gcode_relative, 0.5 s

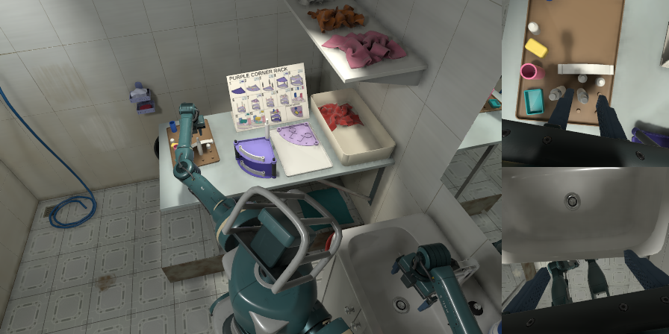R 380 -201 181, 0 0 -100, -18 -98 0, 110. L 156 861 143, 13 32 -94, 94 -34 2, 35. Base. Camera -171 -304 1165, 31 60 -74, 85 -52 -6

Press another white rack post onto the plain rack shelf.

T2 G91 G1 X0.9 Y-1.7 Z-27.0 A0.7 B0.8 C-0.1 S34.6
